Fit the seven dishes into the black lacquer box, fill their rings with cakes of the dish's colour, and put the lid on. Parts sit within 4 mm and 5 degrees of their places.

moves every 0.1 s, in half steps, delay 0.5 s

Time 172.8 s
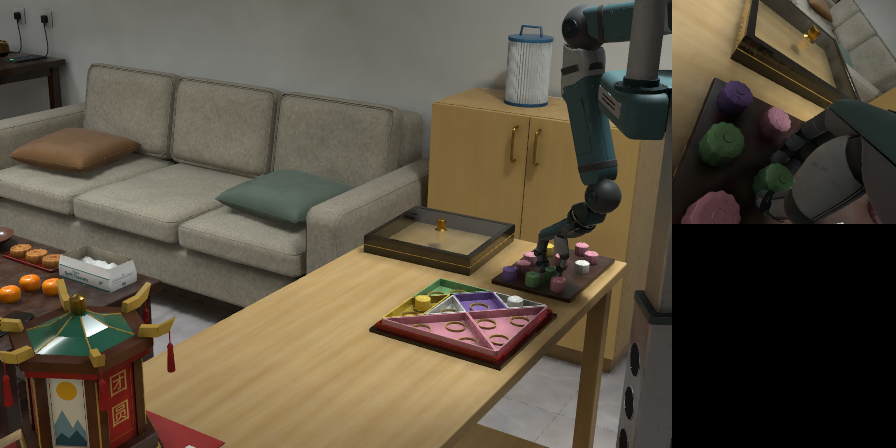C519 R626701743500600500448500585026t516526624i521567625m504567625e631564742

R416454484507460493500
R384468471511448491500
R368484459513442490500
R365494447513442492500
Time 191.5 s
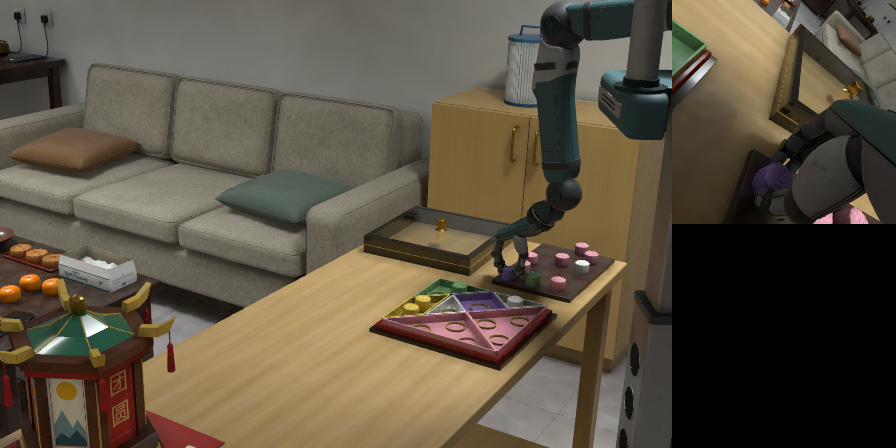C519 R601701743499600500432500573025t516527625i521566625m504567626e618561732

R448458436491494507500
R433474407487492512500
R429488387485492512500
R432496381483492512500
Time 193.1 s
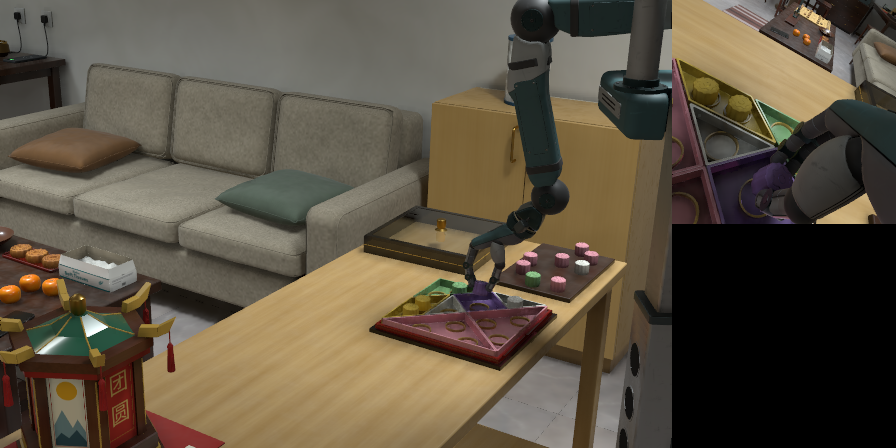C519 R579692701487597480424503565025t516527625i521566625m504567626e597554702

R502530502
R505518505
R505508505
R502504504
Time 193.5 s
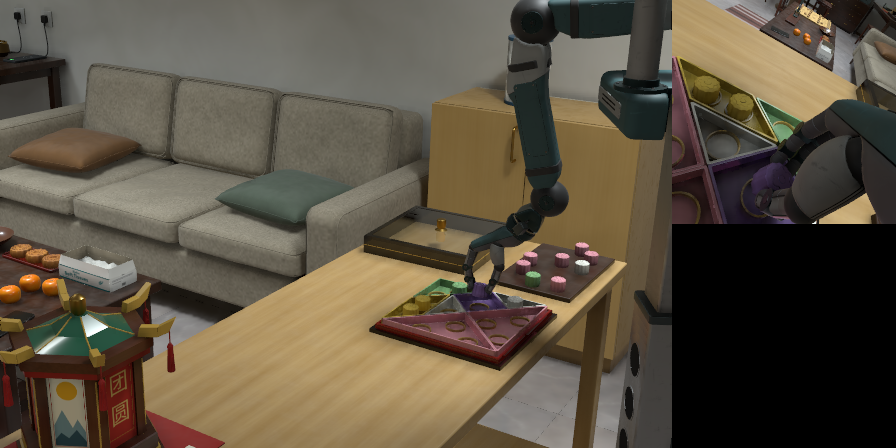C519 R579694701487597479424503565025t516527625i521566625m504567626e597555702

hold
R500502502500500500500
hold
hold
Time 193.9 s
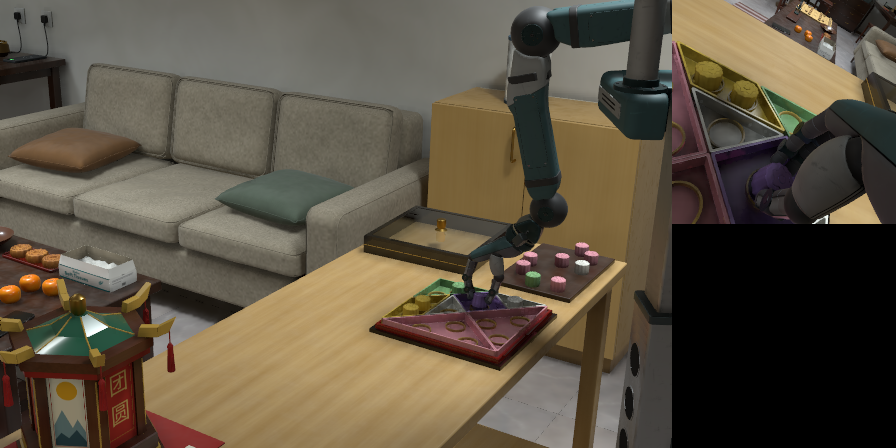C519 R579699702487597480424503565025t516527625i521566625m504567626e597561702

hold
hold
hold
R502498500
hold
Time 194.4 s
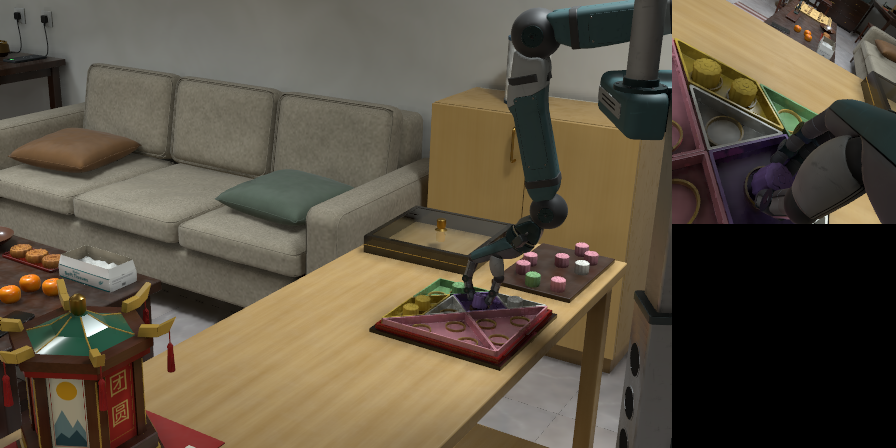C519 R579700702487597480424503565025t516527625i521566625m504567626e597562702

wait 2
Rt499492499i500508500m500508499
R500498500t499491499i500510500m500509499
R500496500t499491499i500507500
R500492500t500497500i500502500m500502500
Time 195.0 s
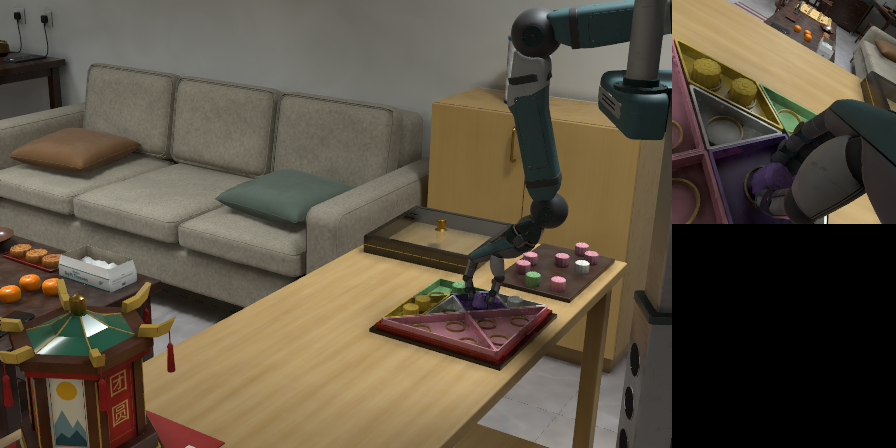C519 R579700702487597480424503565025t516527625i521566625m504567626e597562702

R500480500t500501500i500499500m500499500
R501470494500498500500t500502501
R510476469500492500500
R518492448500486500500
R513506458
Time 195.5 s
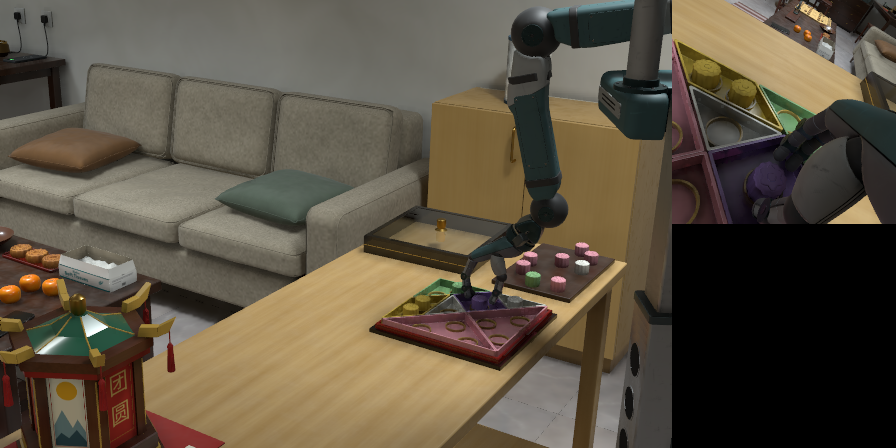C519 R579699702487597480424503565042t515518624i521575625m504575625e597561702

R506508481500496500500
R502486502
R506462513502502500500
R521448540506506497500
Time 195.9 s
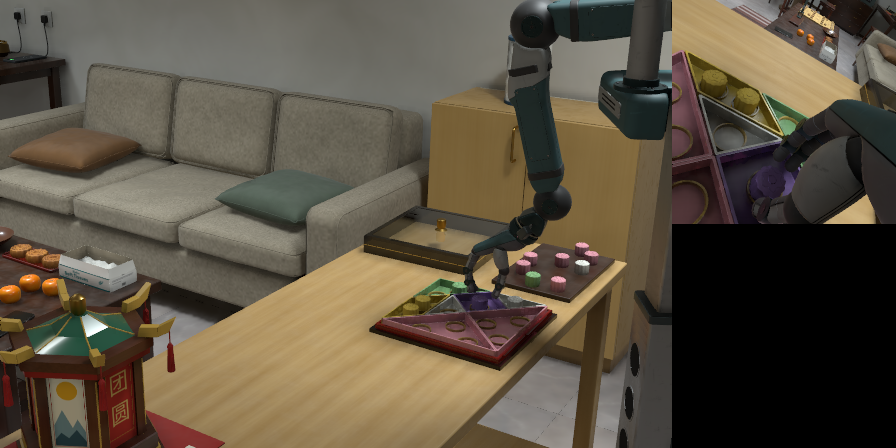C519 R581695698488597480422503562039t515520625i521574625m504574625e596557701

R540450570509508495500
R559464596513512492500
R575480606515514490500
R587494607515516488500
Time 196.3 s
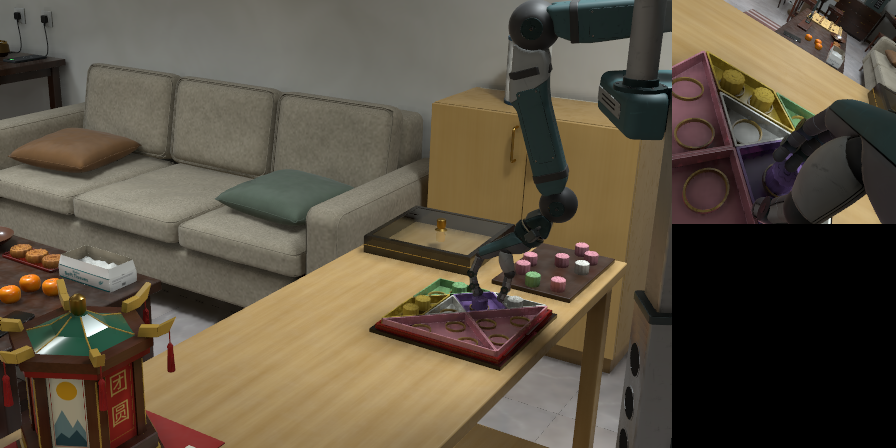C519 R582694695488597480420503560039t515520625i521574625m504574625e595558697

R592502600515516488500
R593512586513514488500
R584522569511512489500
R557532544507508493500
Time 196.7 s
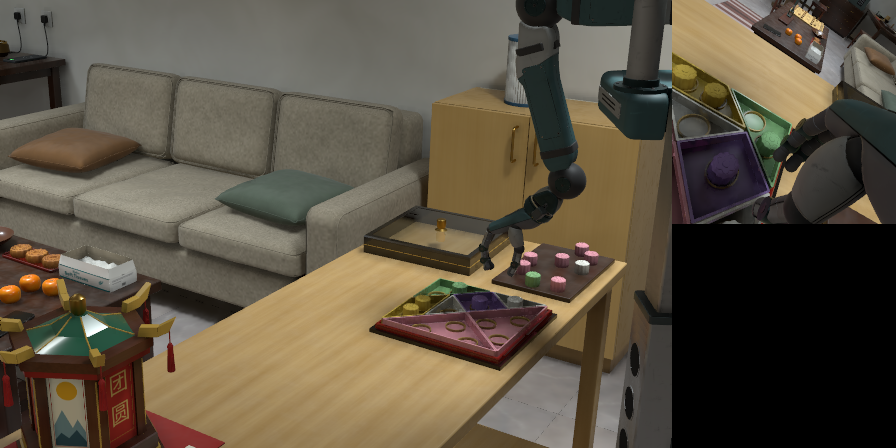C519 R591685710491599488424501565039t515520625i521574625m504574625e600548709

R529534521
R509524507
hold
R502500502500500500500
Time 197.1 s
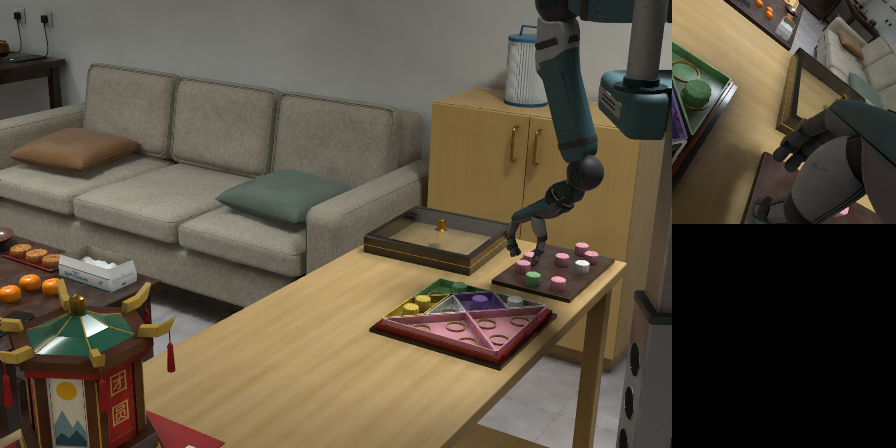C519 R609686729498600498432500573039t515520625i521574625m504574625e613548728

R502500502
R500504502
R496518504
R497536506
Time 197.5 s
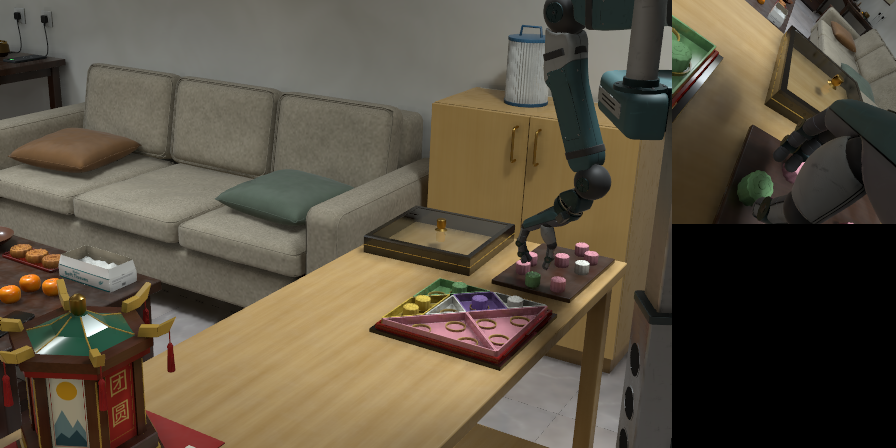C519 R614692734500600500434500575039t515520625i521574625m504574625e619554734

R496544504
R498540502
R500524500
R502510498
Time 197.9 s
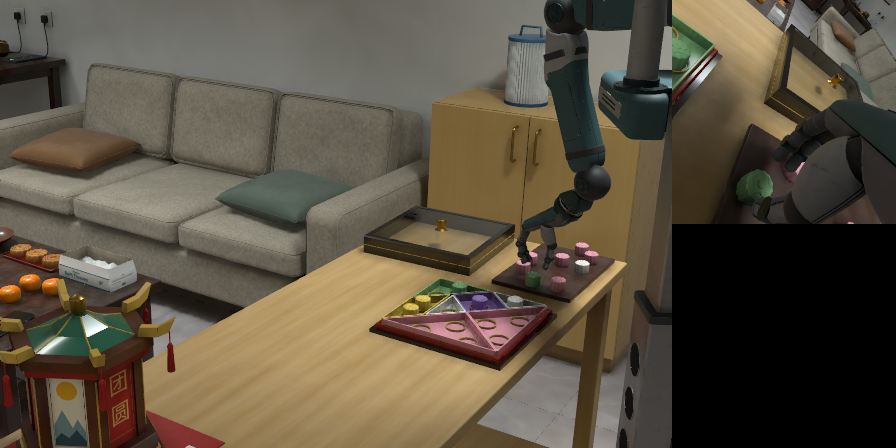C519 R614692734500600500434500575039t515520625i521574625m504574625e619555734

hold
hold
Rt501508500i500497501m500497501
hold
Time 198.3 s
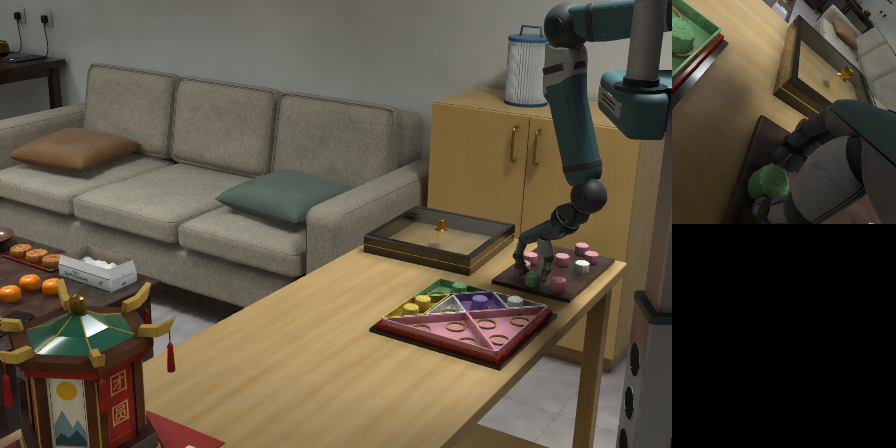C519 R613701735500600500434500575039t515520625i521574625m504574625e620562733

Rt501506500i500497500
Ri500495500m500496500
Ri500495500m500496500
Ri500496500m500496500
hold
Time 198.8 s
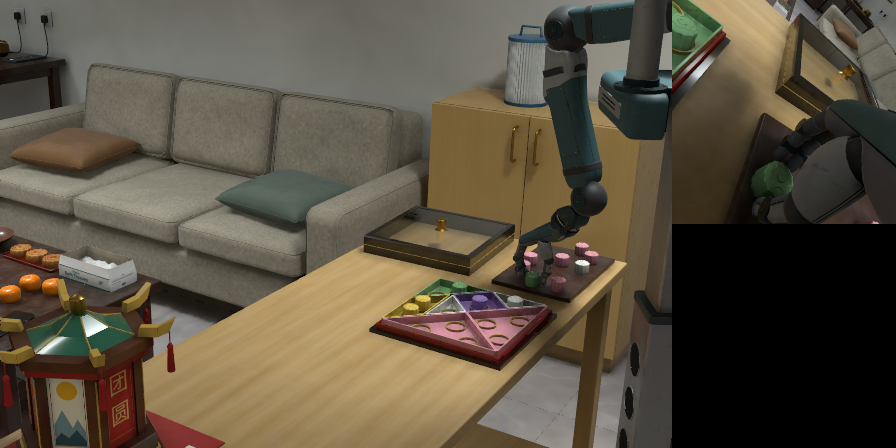C519 R613701735500600500434500575037t515521625i521574626m504573625e620563733

hold
Ri500499499
hold
hold
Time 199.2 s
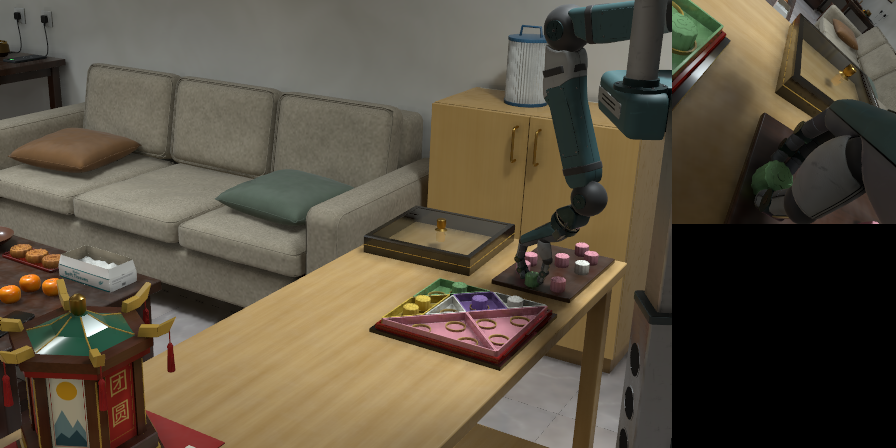C519 R613701735500600500434500575027t516527625i521568626m504569626e620563733

R500480500
R498458500
R480446500502492500500
R457446497506482497500
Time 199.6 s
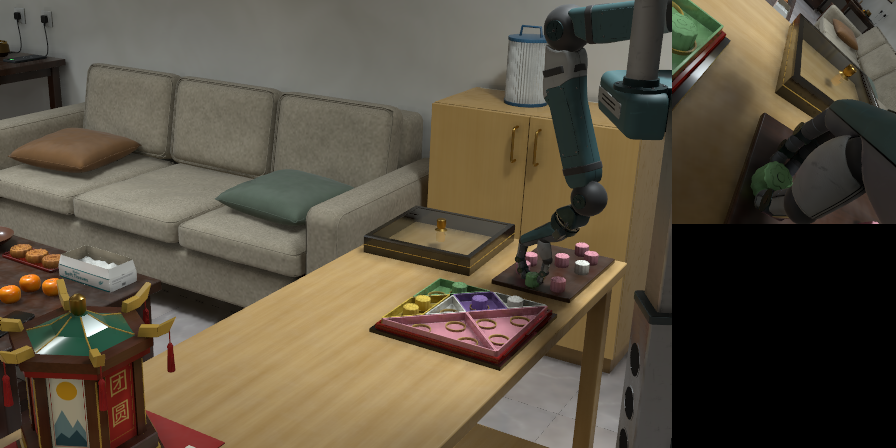C519 R613701735500600500434500575025t516527625i521567626m504567626e620563733

R420456491510468497500
R389468483512458497500
R372482471514452496500
R368492459516450496500
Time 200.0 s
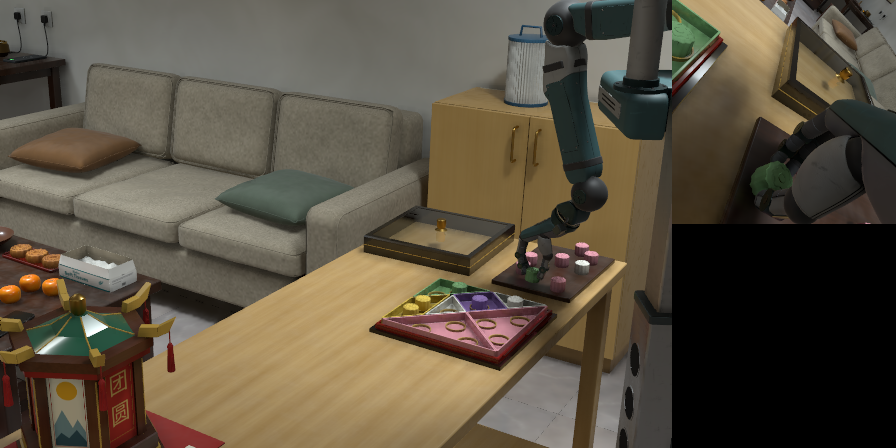C519 R613697735500600500434500575025t516526625i521567625m504567626e620559734

R369500449516450498500
R374504442516454498500
R388510436514458500500
R404516439512464501500
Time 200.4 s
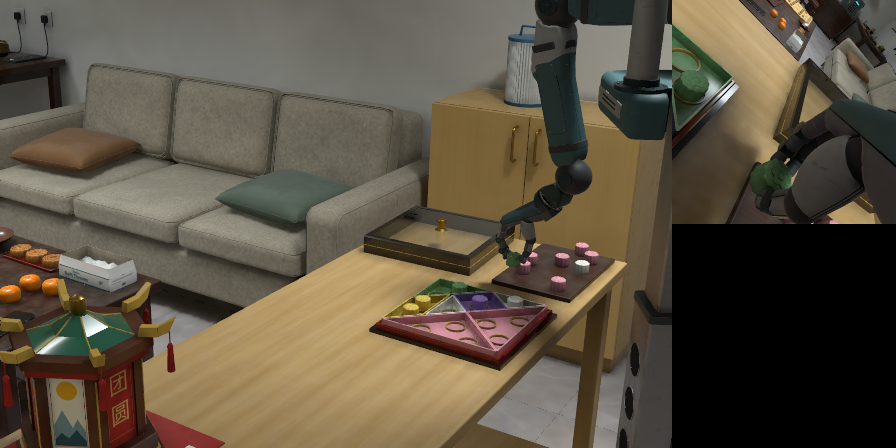C519 R599688733502600506420497560025t516526625i521567625m504567626e612549726

R434524455508476501500
R465526474504488502500
R486518487
R497506492500498500500
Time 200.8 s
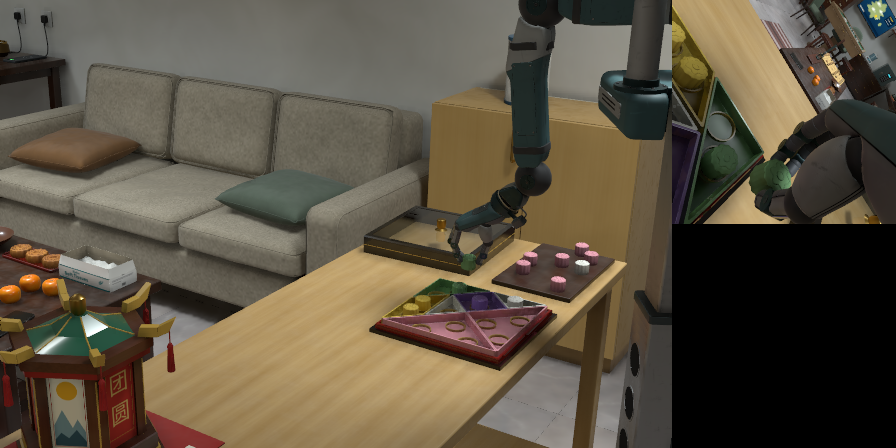C519 R573687724500598518404495528025t516526625i521567625m504567626e601548711

hold
hold
hold
hold
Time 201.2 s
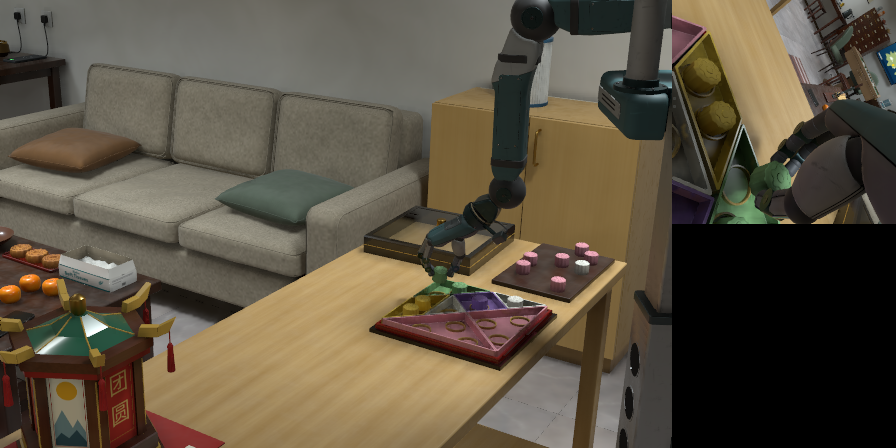C519 R558692716496597524401493510025t516526625i521567625m504567626e596554701

R500516504
R499530506
R500538504
R500532500
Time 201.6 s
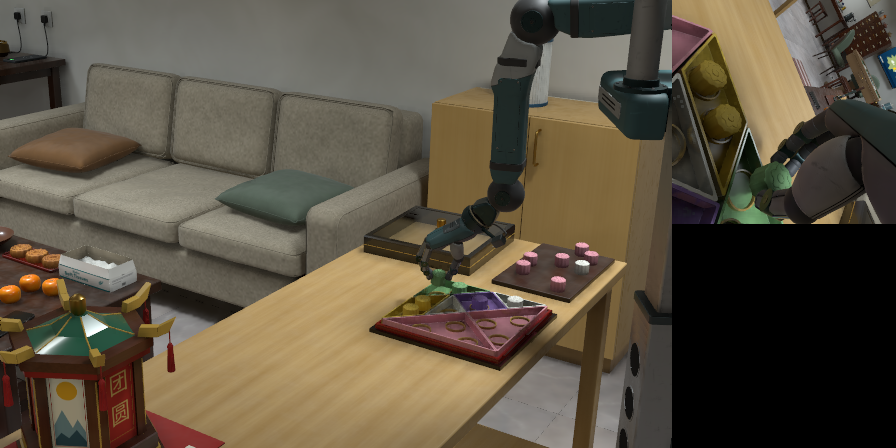C519 R558693715496597524401493509025t516526625i521567625m504567626e596555701

R502520496
R501506492
R501500494
R502502498
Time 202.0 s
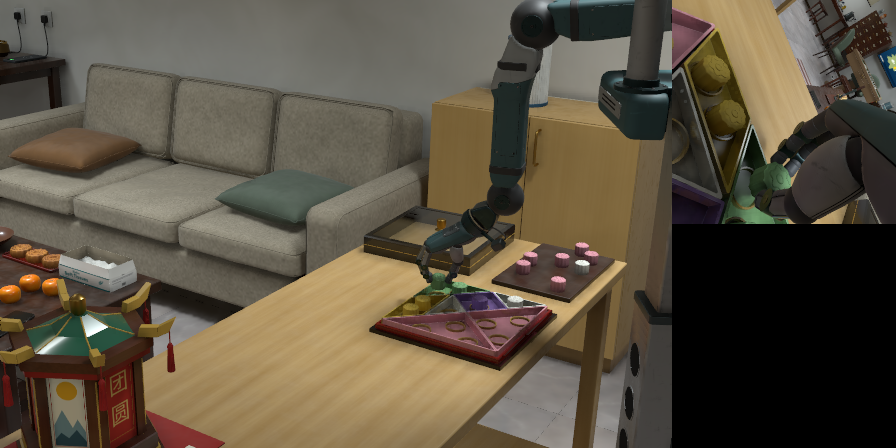C519 R558696715496597524401493509025t516526625i521567625m504567626e597558701

hold
hold
R500500500
hold
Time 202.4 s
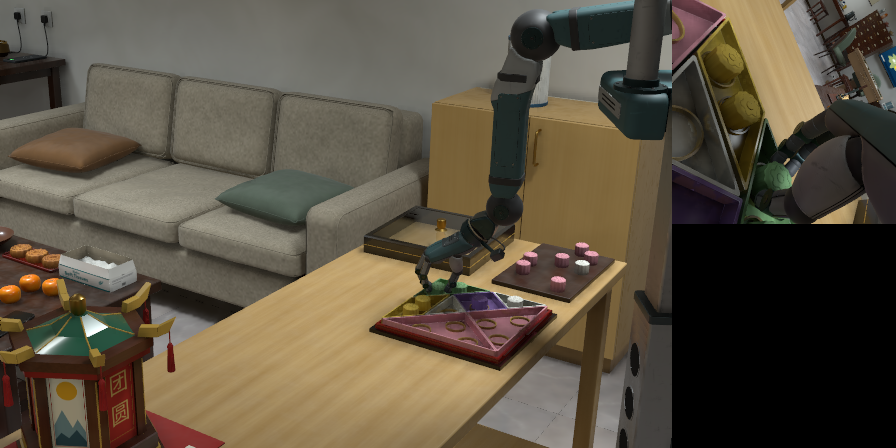C519 R558700715496597524401493509025t516526625i521567625m504567626e597562700

hold
hold
hold
R500500498
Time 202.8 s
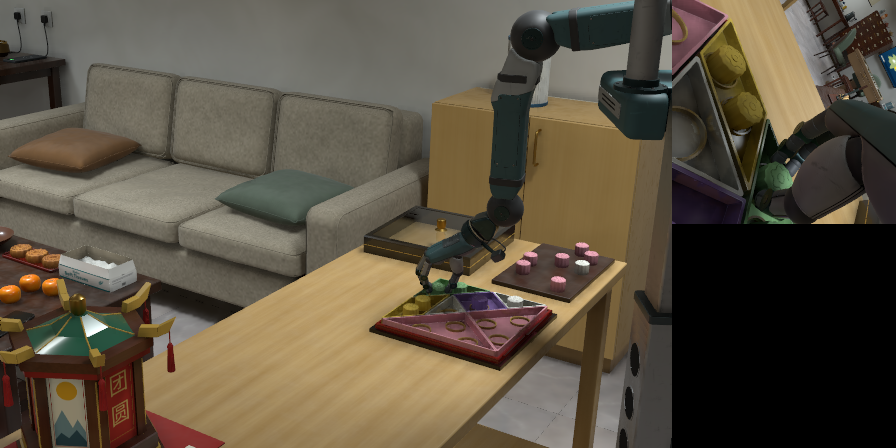C519 R558701715495597524401493509025t516526625i521567625m504567626e597563700

hold
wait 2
Rt499493499i500508500m500507499
R500498500t499491499i500509500
R500496500t499492499i500507500
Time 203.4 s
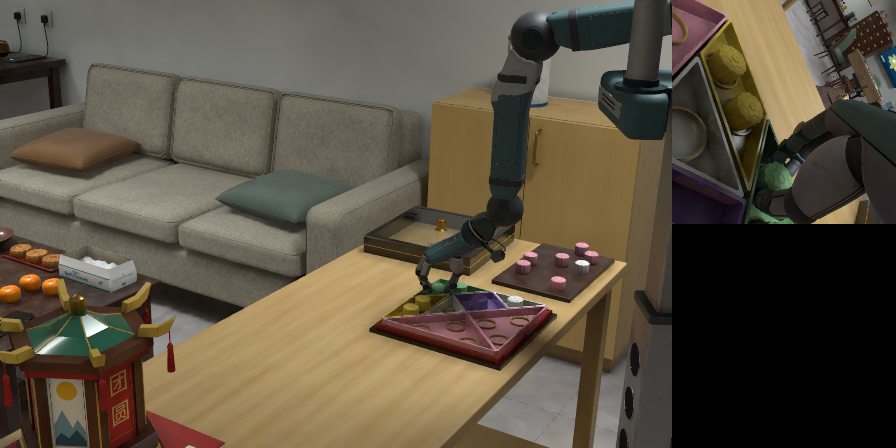C519 R558701714495597524401493509025t516526625i521567625m504567626e597563700

R500490502t500498500i500502500m500504500
R500480502i500499500m500501500
R496472502
R473480509
R452492518
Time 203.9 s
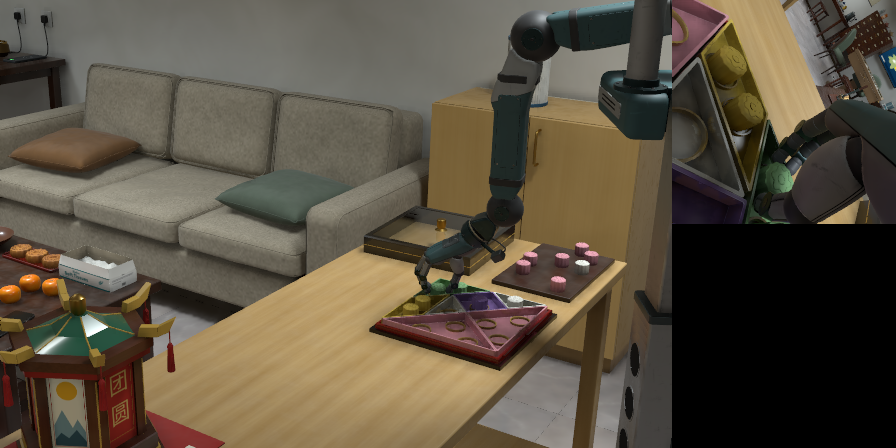C519 R558701714495597524401493509035t515522624i521572625m504571625e597563700

R459504515
R483506508
R500488504500502500500
R509464509498504500500
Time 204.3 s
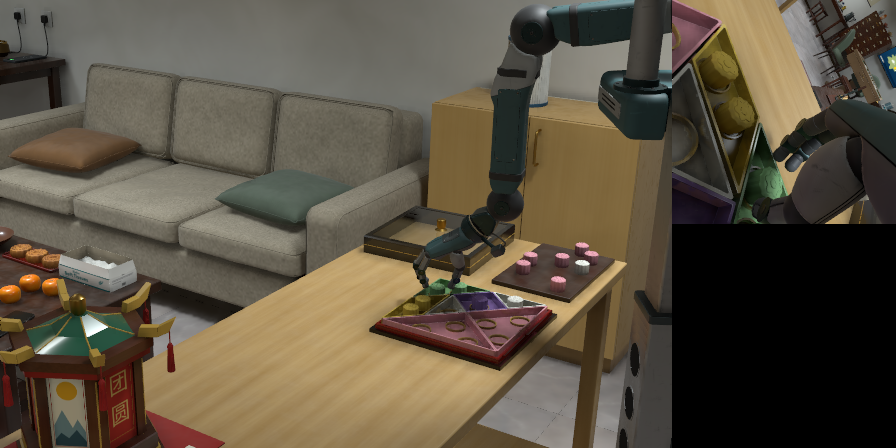C519 R558697715495597524401493509040t515519624i521574625m504574625e597559700

R528448533498512500500
R549444559496520500500
R571452578494528501500
R587466587494532501500
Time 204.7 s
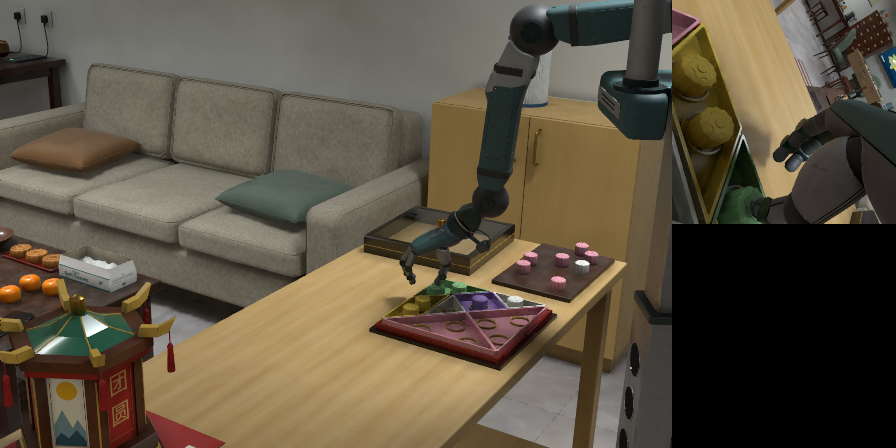C519 R550697717496597524401493509039t515520624i521573625m504574625e597560700

R597478587494534499500
R603484587494536499500
R608492582492538501500
R613494575494538501500
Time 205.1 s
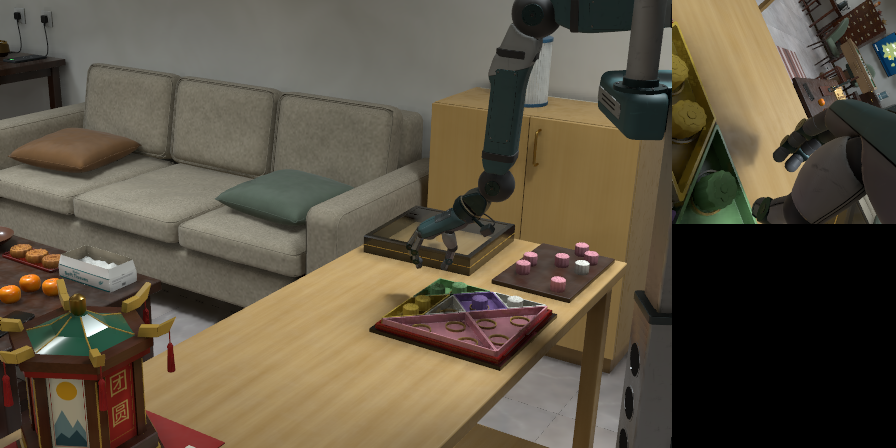C519 R556688723497597523402493517039t515520624i521573625m504574625e598550705

R619498569494538501500
R622500562494538501500
R625504554492540503500
R628504546492542503500
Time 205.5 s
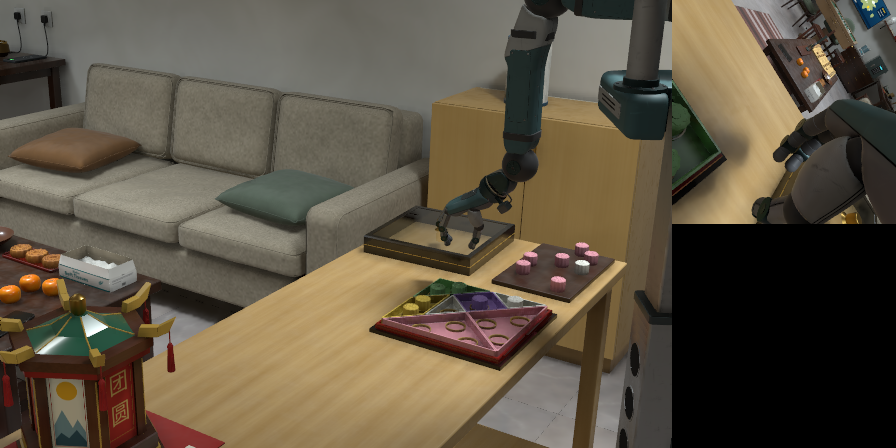C519 R574682740502598518408495540039t515520624i521573625m504574625e606543719

R631508537494542503500
R630514529494540503500
R619524520494536503500
R600532513496532502500
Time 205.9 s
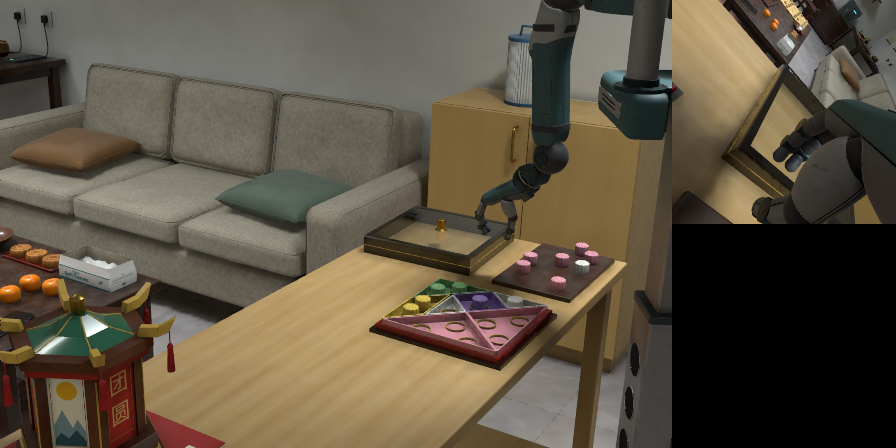C519 R597682754505599512423496563039t515520624i521573625m504574625e619542733

R565538507498520500500
R532538502
R510524501500502498500
hold
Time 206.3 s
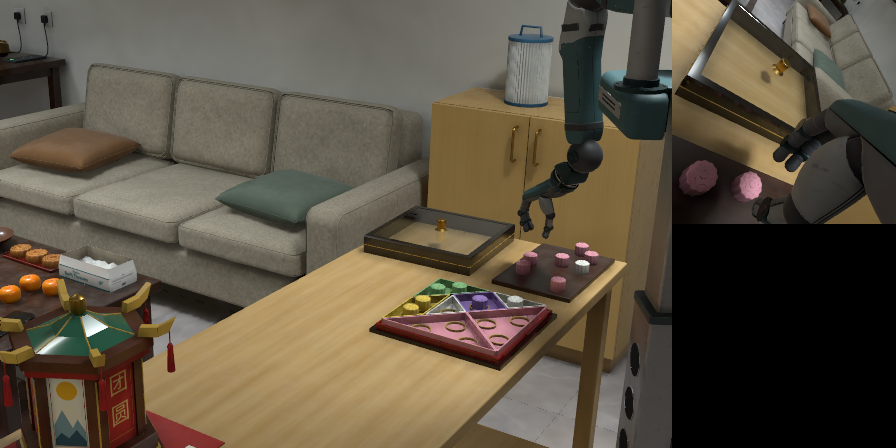C519 R622683761505600505445498583039t515520624i521573625m504574625e635543745

R502500502
hold
hold
hold
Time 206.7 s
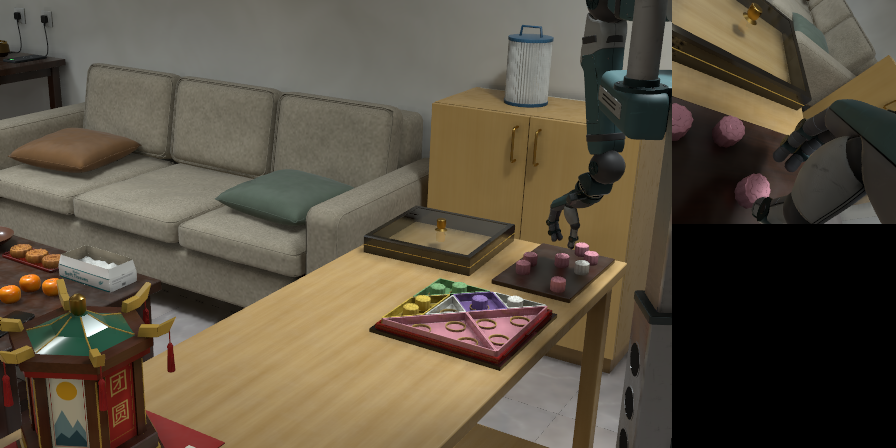C519 R636691763504600502458500591039t515520624i521573625m504574625e645551749

hold
R498500502
hold
hold
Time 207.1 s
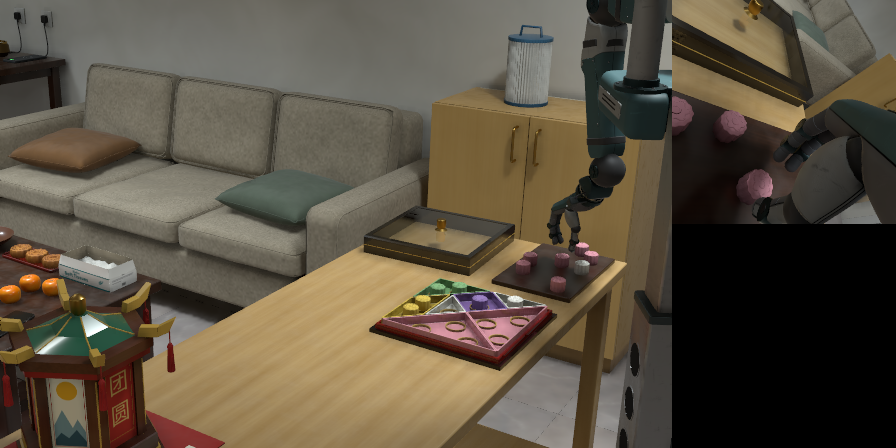C519 R637692763505600502458500591039t515520624i521573625m504574625e645552750

hold
R500518502
R501538506
R501546506
R500540502
R500524500
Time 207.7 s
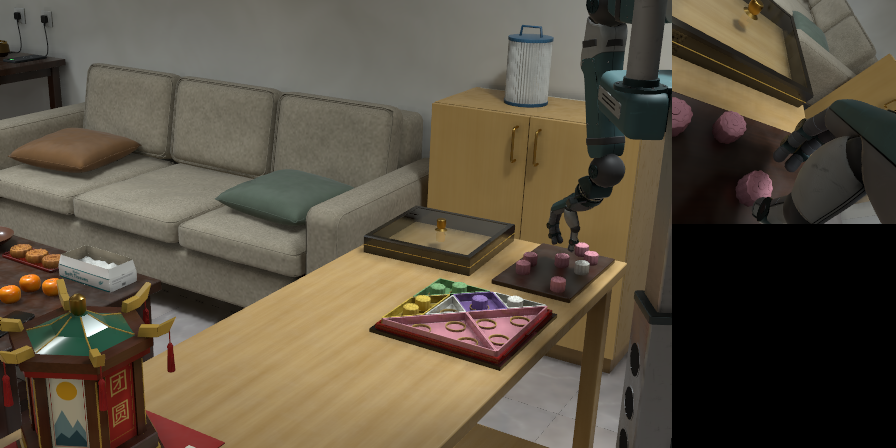C519 R637692763505600502458500591039t515520624i521573625m504574625e645552750

R500510500
hold
hold
Rt500506501i500497501m500497501
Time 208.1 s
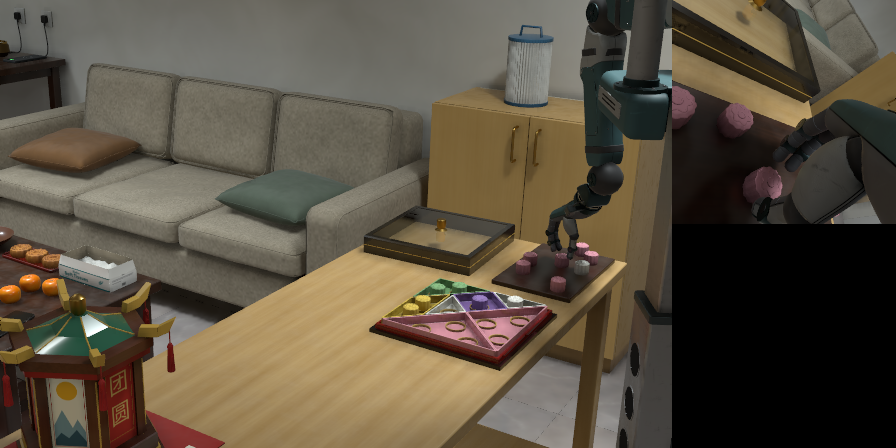C519 R637698764505600502458500591039t515520624i521573625m504574625e646558749

hold
Rt501507500
Ri500495499m500496500
Ri500495499m500496499
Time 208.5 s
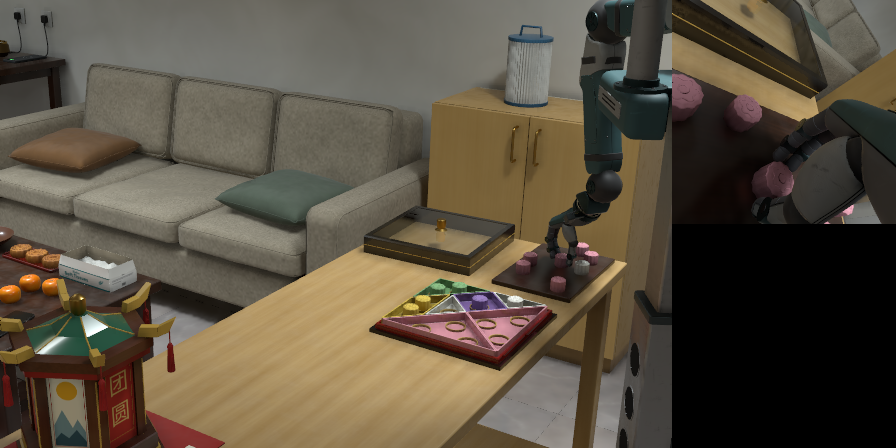C519 R637701764505600502458500591039t515520624i521573625m504574625e646561749

Rm500496500
Rt500501500m500497500
Rm500498500
hold
